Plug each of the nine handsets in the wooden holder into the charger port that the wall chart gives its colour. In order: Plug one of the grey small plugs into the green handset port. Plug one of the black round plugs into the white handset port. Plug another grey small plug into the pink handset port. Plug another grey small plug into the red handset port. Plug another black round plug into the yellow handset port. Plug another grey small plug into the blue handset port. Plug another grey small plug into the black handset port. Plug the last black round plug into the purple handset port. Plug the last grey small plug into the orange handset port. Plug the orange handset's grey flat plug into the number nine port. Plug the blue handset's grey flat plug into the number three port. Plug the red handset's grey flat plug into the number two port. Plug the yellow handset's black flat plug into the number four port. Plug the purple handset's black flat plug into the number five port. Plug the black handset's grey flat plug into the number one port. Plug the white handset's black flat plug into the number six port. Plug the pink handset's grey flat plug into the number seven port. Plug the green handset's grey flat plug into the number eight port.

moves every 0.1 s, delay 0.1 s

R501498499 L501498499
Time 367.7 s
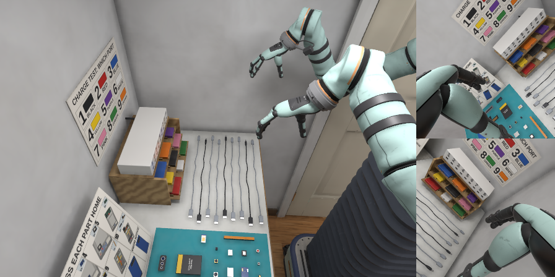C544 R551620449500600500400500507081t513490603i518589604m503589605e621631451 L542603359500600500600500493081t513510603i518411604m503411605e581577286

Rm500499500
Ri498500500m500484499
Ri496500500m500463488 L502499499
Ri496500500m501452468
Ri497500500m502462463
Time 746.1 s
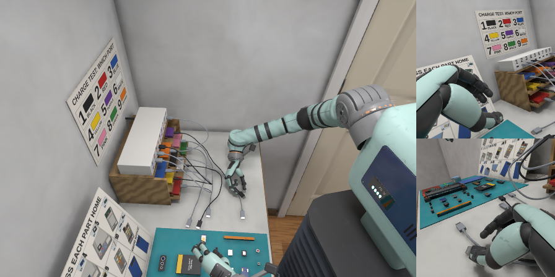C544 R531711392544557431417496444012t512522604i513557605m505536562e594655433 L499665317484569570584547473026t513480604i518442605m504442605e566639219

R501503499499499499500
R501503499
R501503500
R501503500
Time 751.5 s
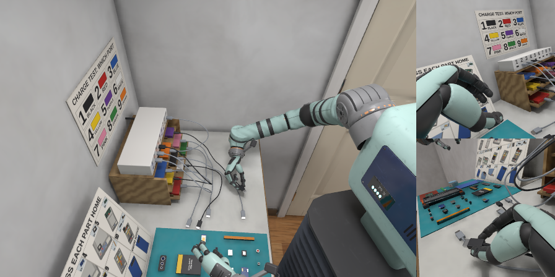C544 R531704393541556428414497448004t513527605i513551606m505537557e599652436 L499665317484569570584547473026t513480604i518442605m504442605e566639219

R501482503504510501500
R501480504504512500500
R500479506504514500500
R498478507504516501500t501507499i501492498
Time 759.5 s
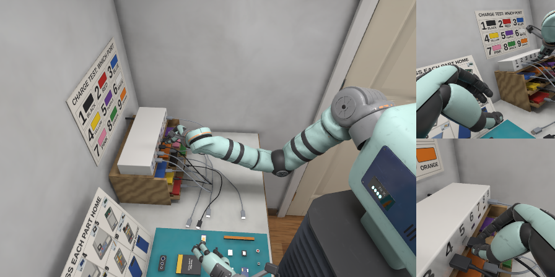C544 R463669419428569510512499599002t512529604i514550606m506537555e561668390 L499665317484569570584547473026t513480604i518442605m504442605e566639219

Rt505525489i505474488m500500498
Rt505526488i505474487
Rt504519493i504480492
Rt503515495i503484494
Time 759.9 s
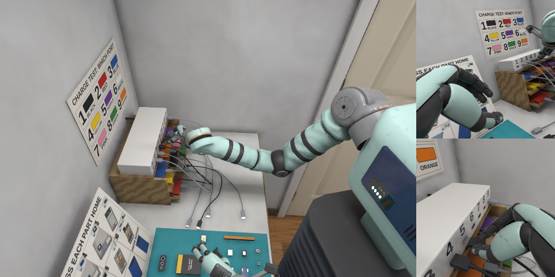C544 R463669419428569509512499599002t513529605i513550606m506537553e561668390 L499665317484569570584547473026t513480604i518442605m504442605e566639219

hold
R499499500500501500500
R497499500t503518493i503482493
R496498499499501500500t503521491i503479491
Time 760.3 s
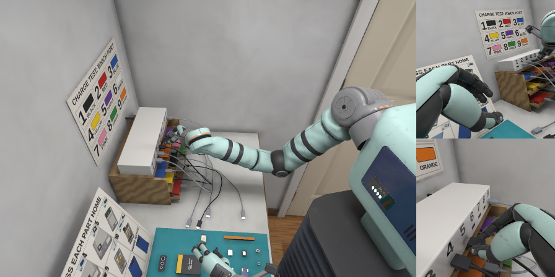C544 R463669419428569510513499599003t513529605i514550606m506537553e560668390 L499665317484569570584547473026t513480604i518442605m504442605e566639219

R496498499499501501500t504524490i504476489
Rt505526488i505473487
R497499499500501500500t505528486i505471484
R496499500t506531484i507469482
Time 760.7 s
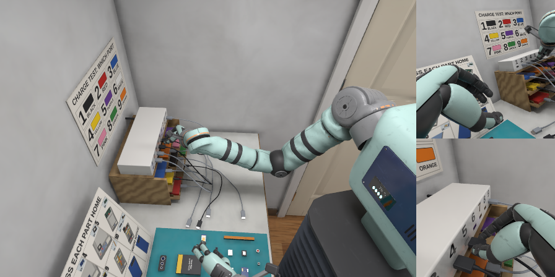C544 R462669419428569511515500599002t512530604i513550606m506537553e559667389 L500665317484569570584547473026t513480604i518442605m504442605e566639219

R496499500
Ri507469483
R496500500
hold
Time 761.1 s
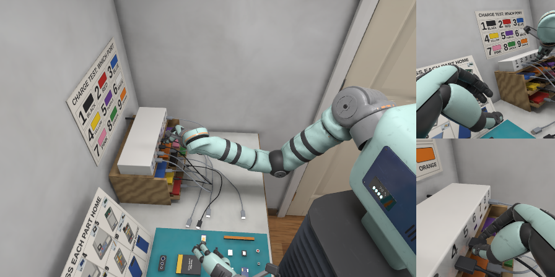C544 R461669419428569511515500599001t512530604i513550606m506537553e558667389 L500665317484569570584547473026t513480604i518442605m504442605e566639219

R495499499
hold
R497499500
R497499500
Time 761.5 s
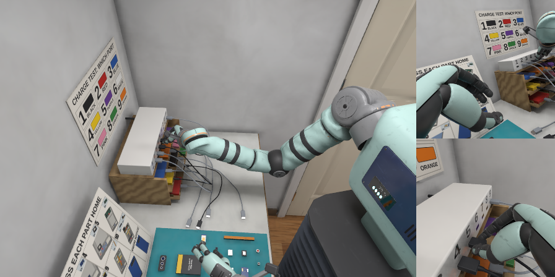C544 R461669419428569511515500599001t512530604i513550606m506537553e558666389 L500665317484569570584547473026t513480604i518442605m504442605e566639219

R496499499
hold
R495499499
hold
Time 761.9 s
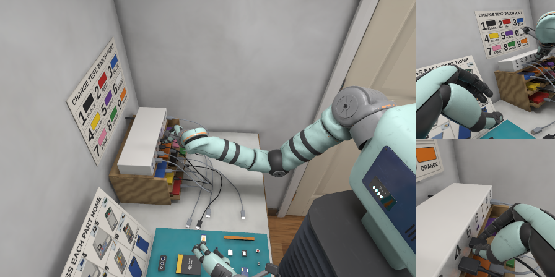C544 R460669419428569511515499599001t511530604i513551606m506537553e557666389 L500665317484569570584547473026t513480604i518442605m504442605e566639219

hold
R495499499
hold
Rt509530484
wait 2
R497500500499499501500t509525489i505474488
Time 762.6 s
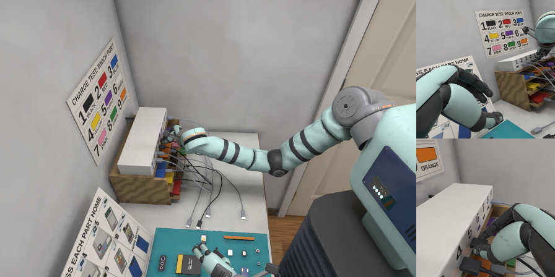C544 R460669419428569511515499599001t511531604i513551606m506537553e557666389 L500665317484569570584547473026t513480604i518442605m504442605e566639219

R499500500499498501500t509520492i504478491
R500499500500498500500t508517493i503481492
R501499500500498500500t507515494i503483493
R502499499t506514495i502485494
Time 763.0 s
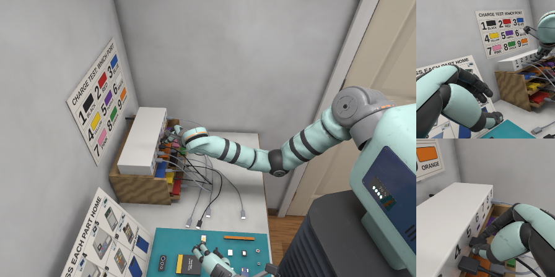C544 R460669419428569509513500599002t513530604i513551606m506537553e559667389 L499665317484569570584547473026t513480604i518442605m504442605e566639219

R502499499t505513496i502486495
R503498499t504512497
Rt504511496i502487496
Rt504511496i502488496
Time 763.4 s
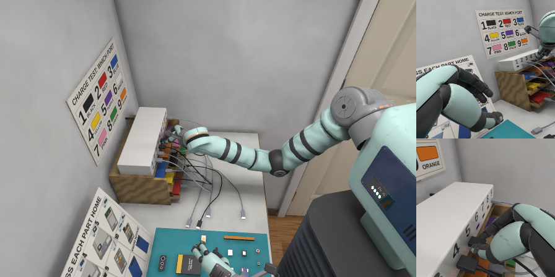C544 R461669419428569509512500599003t515529605i513551606m506537553e559667389 L499665317484569570584547473026t513480604i518442605m504442605e566639219

Rt503511496
R502498500
hold
Rt502508498i501491498
Rt500503499i500497499
